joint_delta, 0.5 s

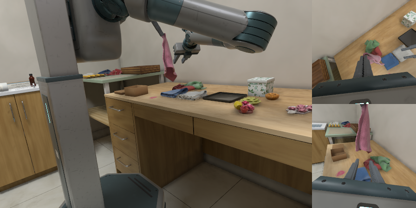R joints 51 53 -66 133 53 -35 19, 525 -44 943, 40 81 -42, 89 -45 -4, 40. L joints 100 43 -73 127 76 -96 55, 589 165 1126, 56 -7 -82, -40 -90 -20, 3. Torso joints 667. Base. Camera -282 -832 962, 60 77 -23, 77 -63 -9

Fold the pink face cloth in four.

R489498494491496552461500 L507452494517484462629501 B500500500
